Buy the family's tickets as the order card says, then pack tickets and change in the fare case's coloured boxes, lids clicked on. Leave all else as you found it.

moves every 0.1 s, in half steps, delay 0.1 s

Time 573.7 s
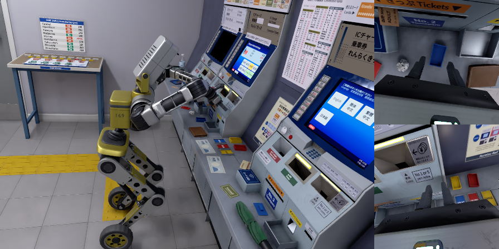C526 R579649613572568516522500402024e524596535 L548680663520598501506500400054e480623707

R494552411492500539496 L500520498
R501552420492502539500
R524556438491502537497
R547554459491502537500
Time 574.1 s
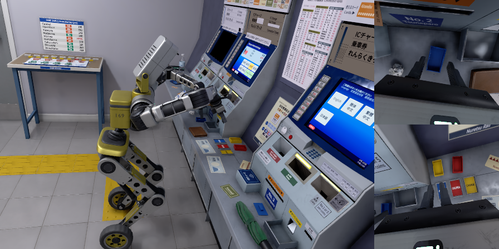C526 R577661594550586511521501402016e527601520 L549685662521598501506500400054e481625706

R565548488492502530500
R574538511494502522500
R570538520495502517500
R559546520497502513500
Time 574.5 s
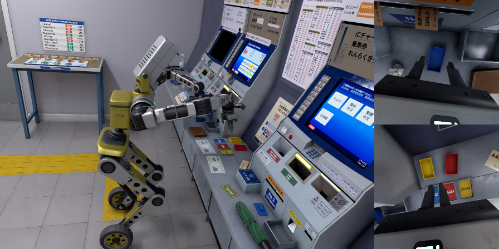C526 R590671590529596506520501402013e533613528 L549685662521598501506500400054e481625706

R551550520498502509500
R535548513497502505500
R516546507
R507532503
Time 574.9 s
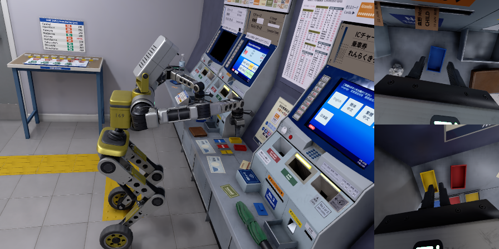C526 R601681593520598504518501402013e535625544 L549685662521598501506500400054e481625706

R502512502
hold
hold
hold
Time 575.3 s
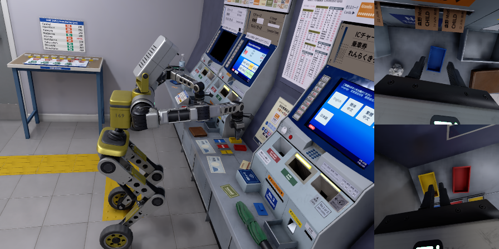C526 R601686594521598504518500402013e535627546 L549685662521598501506500400054e481625706

L500514502
L500526502e502502500
L500530502
L500526500
